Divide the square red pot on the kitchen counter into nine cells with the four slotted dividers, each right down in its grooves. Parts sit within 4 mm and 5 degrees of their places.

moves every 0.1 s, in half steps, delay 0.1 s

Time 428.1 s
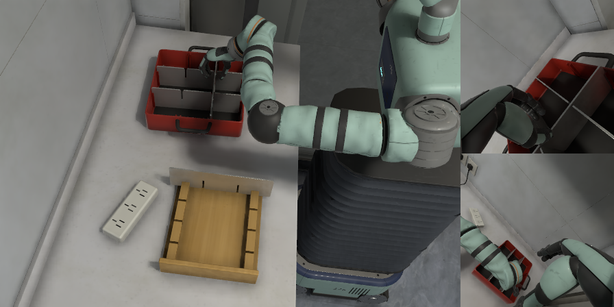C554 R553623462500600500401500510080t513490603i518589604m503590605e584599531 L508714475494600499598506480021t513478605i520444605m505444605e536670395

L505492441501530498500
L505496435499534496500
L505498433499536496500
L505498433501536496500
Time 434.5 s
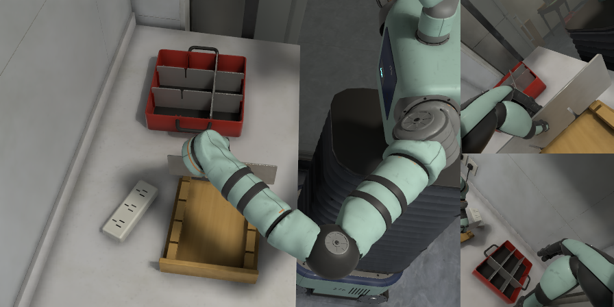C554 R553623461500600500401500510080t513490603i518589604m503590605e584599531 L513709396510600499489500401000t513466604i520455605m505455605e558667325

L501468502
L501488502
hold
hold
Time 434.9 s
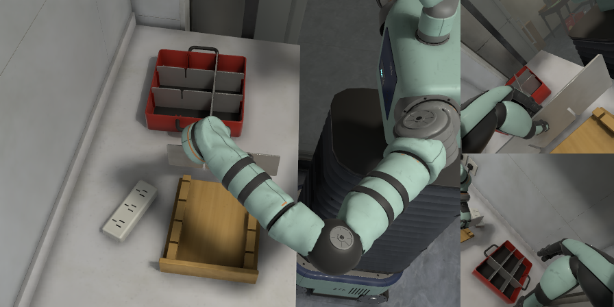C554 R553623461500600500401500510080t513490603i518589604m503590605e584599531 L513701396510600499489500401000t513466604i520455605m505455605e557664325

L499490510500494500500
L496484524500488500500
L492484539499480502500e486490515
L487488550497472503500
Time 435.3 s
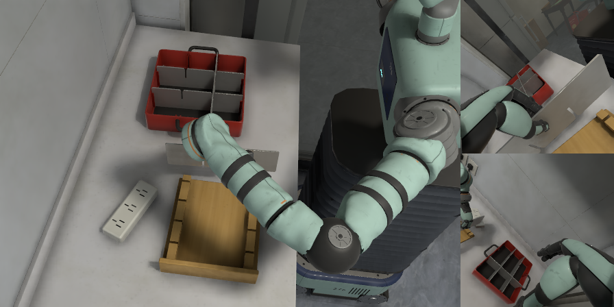C554 R553623461500600500401500510080t513490603i518589604m503590605e584599531 L512700398510599500494500400000t513466604i520455605m505455605e556663326

L484490560497468503500
L482494566499464504500
L480496567498462506500
L480496567498462506500
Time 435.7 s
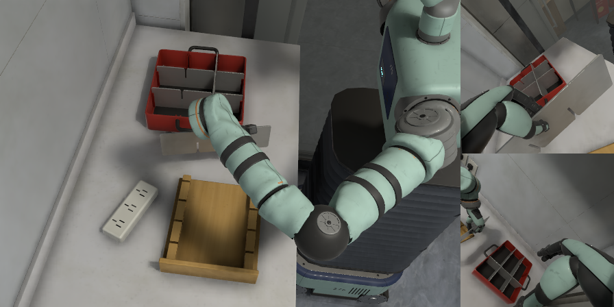C554 R553623461500600500401500510080t513490603i518589604m503590605e584599531 L508699411509600500517498401000t513466604i520455605m505455605e552661331

L482494568500462506500
L481494570500462506500
L481496570499462504500
L482496568499462504500
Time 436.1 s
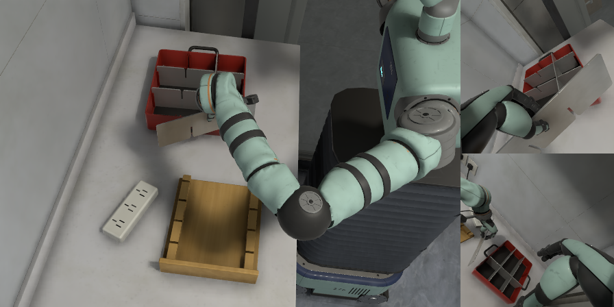C554 R553623461500600500401500510080t513490603i518589604m503590605e584599531 L504699423506600500541498409000t513466604i520455605m505455605e545660340

L482496568498462506500
L482496568498462506500
L482494568498462506500
L481494570498462506500
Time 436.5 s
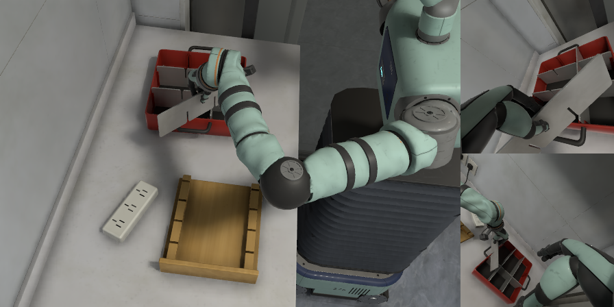C554 R553623461500600500401500510080t513490603i518589604m503590605e584599531 L498699440503600500568498426000t513466604i520455605m505455605e538657353

L480496569498462506500
L480496567498462506500
L480496567498460506500
L482496568498460506500
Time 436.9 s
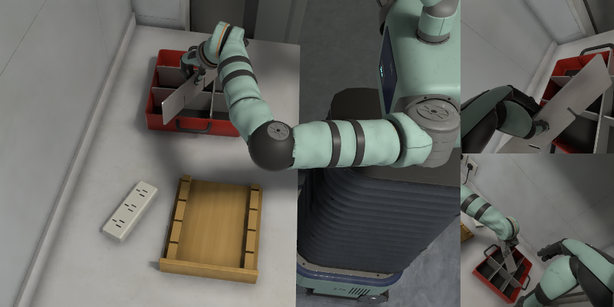C554 R553623462500600500401500510080t513490603i518589604m503590605e584599531 L493699455501600499586499448000t513466604i520455605m505455605e534654371

L482500568498462506500
L482506566498464506500
L484514560498466506500
L484520552498468506500
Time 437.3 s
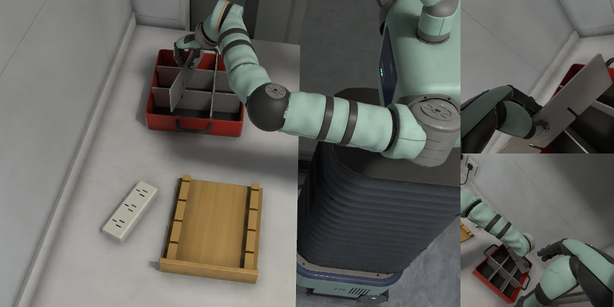C554 R553623462500600500401500510080t513490603i518589604m503590605e584598531 L489700470499600497597500475000t513466604i520455605m505455605e534653393

L487516540499476504500
L493510525499484504500
L499504510
L502498501501498502500
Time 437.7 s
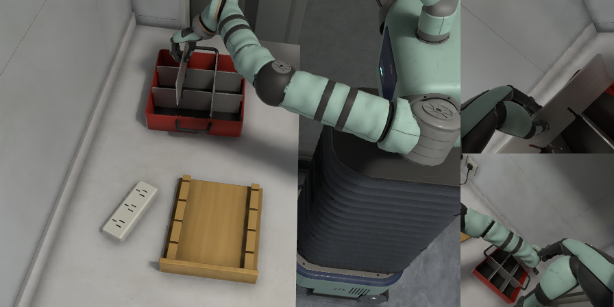C554 R553623462500600500401500510080t513490603i518589604m503590605e584599531 L485705479498600495600502493000t513466604i520455605m505455605e539656410

hold
hold
hold
Lt502489496m500506497
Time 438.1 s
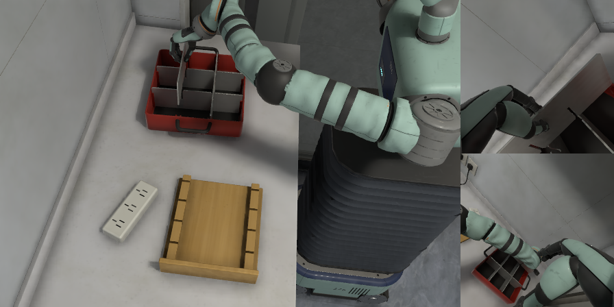C554 R553623462500600500401500510080t513490603i518589604m503590605e584599531 L485705479497600496600503494000t513466604i520455605m505455605e539656410

L503496497
hold
hold
hold
L503500495499502502500
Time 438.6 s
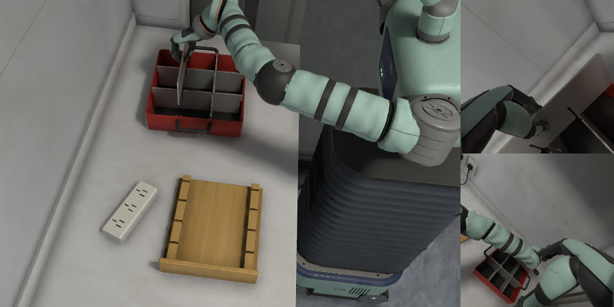C554 R553623462500600500401500510080t513490603i518589604m503590605e584599531 L485705479497600496600503494000t513466604i520455605m506455605e539656410

L505504495499502504500
L503506495
L503508497
L503512497
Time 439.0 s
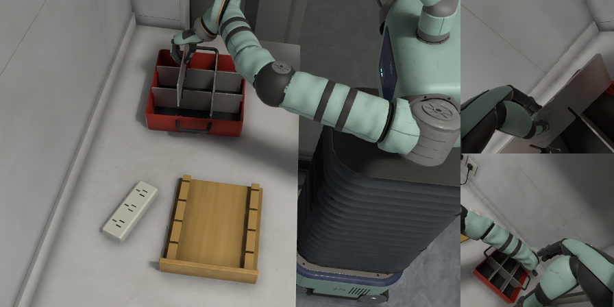C554 R553623462500600500401500510080t513490603i518589604m503590605e584599531 L485707479495600495600505493000t513466604i520455605m506455605e539657409

L503516497
L502518499
L502516501502500501500
L502512499506500500500
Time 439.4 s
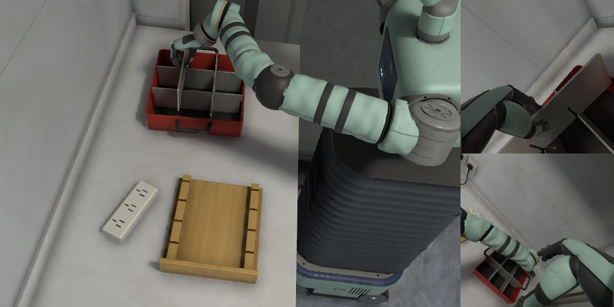C554 R553623462500600500401500510080t513490603i518589604m503590605e584599531 L485711479495600495600504493000t513466604i520455605m506455605e539659410

L503508497508500500500
L502506492510500501500
L504510493511500499500
L502514492507500498500
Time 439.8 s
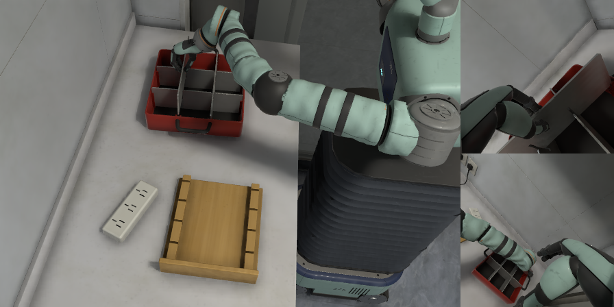C554 R553623462500600500401500510080t513490603i518589604m503590605e584599531 L485714479495600501600505493000t513466604i520455605m506455605e538661407

L502514492504500499500
L502508494
L503500497502500501500
Le500496500
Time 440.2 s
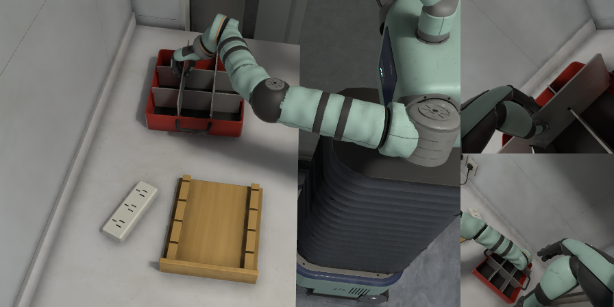C554 R553623462500600500401500510080t513490603i518589604m503590605e584599531 L485717478496600505600504493000t513466604i520455605m506455605e537663404

hold
hold
L502506499
L502520499
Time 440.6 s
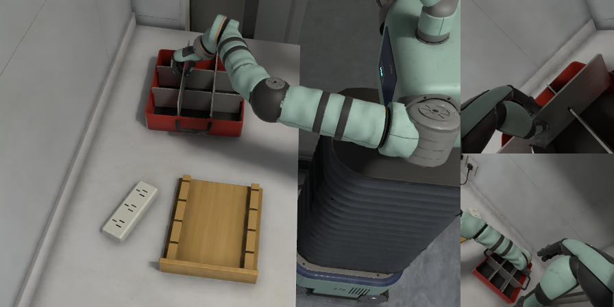C554 R553623462500600500401500510080t513490603i518589604m503590605e584599531 L485718478496600505600504493000t513466604i520455605m506455605e537663404

L502530499
L503532497
L503526497
L502520499
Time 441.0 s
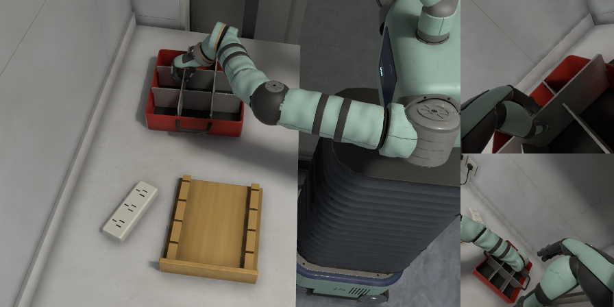C554 R553623462500600500401500510080t513490603i518589604m503590605e584599531 L485724478496600505600504493000t513466604i520455605m506455605e538667405

L502510499
L502504499t501492497i499504499m499505498
Lt500497499i500501499m500502499
L503496497t500501500i500499500m500499500
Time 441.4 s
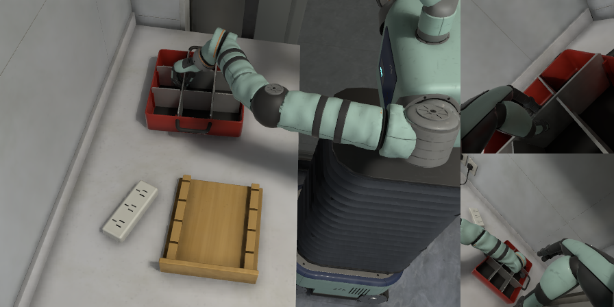C554 R553623462500600500401500510080t513490603i518589604m503590605e584599531 L485728478496600505600505493000t513466604i520455605m506455605e538669406

Lt500501500i500499500m500499500
Lt500502500i500498500m500498500
Lt500502500i500498500m500498500
Lt500506500i500495500m500494500
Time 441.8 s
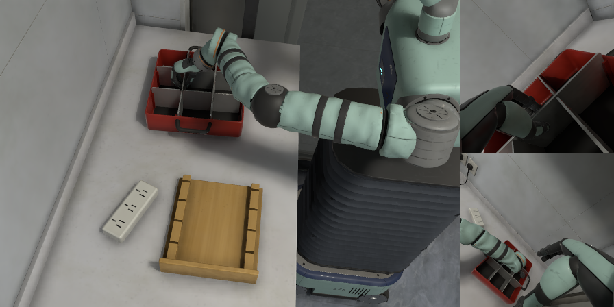C554 R553623462500600500401500510080t513490603i518589604m503590605e584599531 L485728478496600505600504493002t513468605i521453605m506453606e538669406

L502496499i500495500
hold
Lm499499500
Lt499500500i499500500
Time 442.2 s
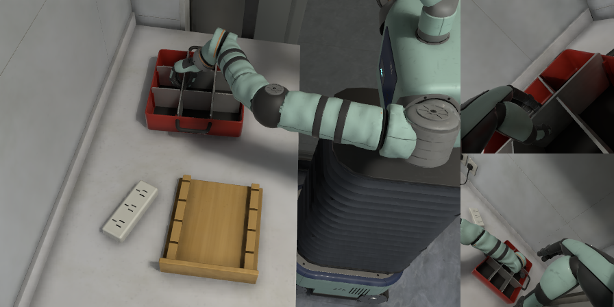C554 R553623462500600500401500510080t513490603i518589604m503590605e584599531 L485728478496600505600504493013t513473605i521448605m506448606e538669406

L502486499t500504500i499496500m500496500
L503472497
L503450497
L502428499t499500500i501500500m500500499e493460494
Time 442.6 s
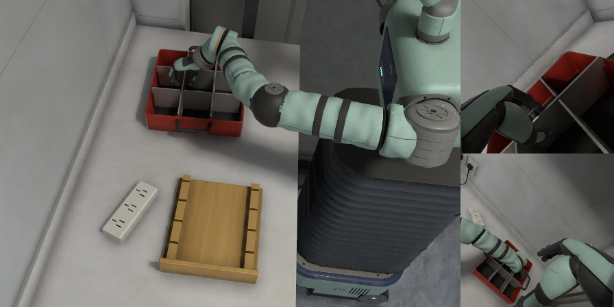C554 R553623462500600500401500510080t513490603i518589604m503590605e584599531 L485725478496600505600504494019t513476605i520445605m506445606e538667405

L511416497t500505500i500496500m500496500e494450492
L524410496t500510500i500490500m500490500e493450486
L541414494t500515500i500485500m500485500e494450482
L560426493t500517500i500483500m500483500
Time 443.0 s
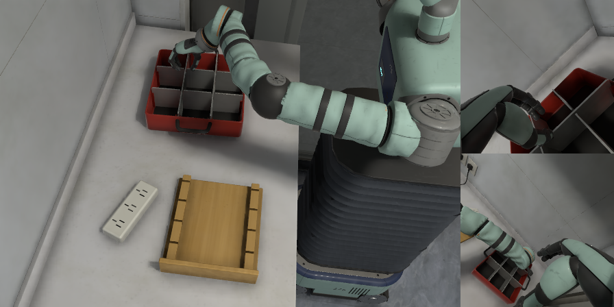C554 R553623462500600500401500510080t513490603i518589604m503590605e584599531 L488708478496600505600505493029t513481605i520440605m506440606e536657402

L570440494t500518500i500483500m500482500
L574460493t500518499i500484499m500482500
L564478494t500514498i500488499m500487499
L547490496
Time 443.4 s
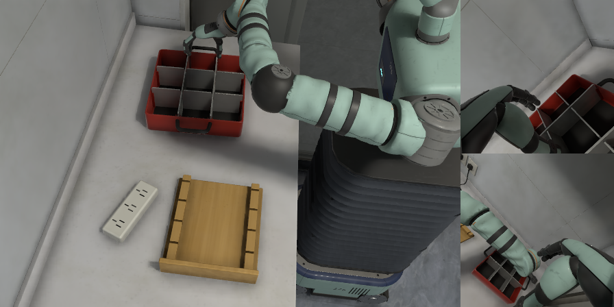C554 R553623462500600500401500510080t513490603i518589604m503590605e584599531 L502696477495600506600505493073t513503605i520418606m506417606e536648398

L528496497i500497499
hold
hold
hold
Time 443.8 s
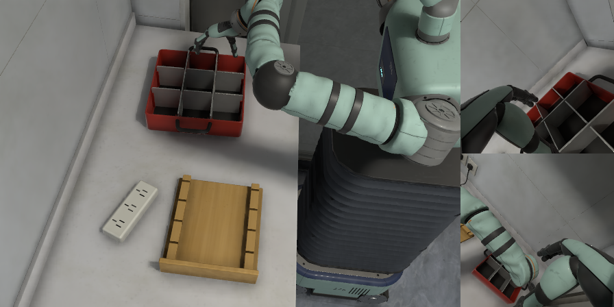C554 R553623462500600500401500510080t513490603i518589604m503590605e584599531 L508695476495600505600505493081t513511603i520411604m506411605e536645397

hold
hold
hold
hold
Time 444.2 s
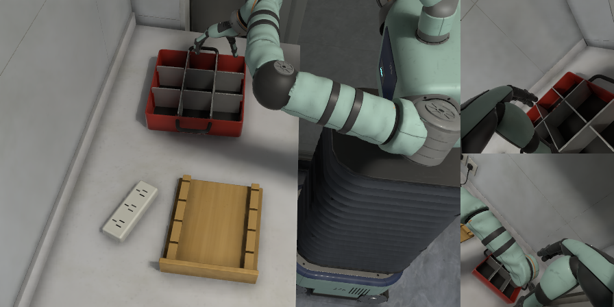C554 R553623462500600500401500510080t513490603i518589604m503590605e584599531 L508695476496600505600505493081t513511603i520411604m506410605e536645398

hold
hold
hold
